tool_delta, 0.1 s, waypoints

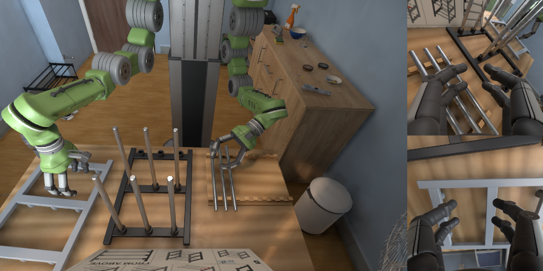R -353 570 362, 0 100 0, -7 0 -100, 61, tips 18 -39 147, 18 39 147, -18 39 147, -18 -39 147. L 86 565 454, -72 51 -47, -69 -43 58, 27, tips 19 22 147, 18 -21 147, -18 -21 146, -18 21 147. Base. Camera 666, 4 70 71, 100 -6 0

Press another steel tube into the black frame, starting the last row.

R500500500500500500499t500500500i500500500m500500500r500500500 L485483478507482481499i500499500m500500500r500500500 B500500500
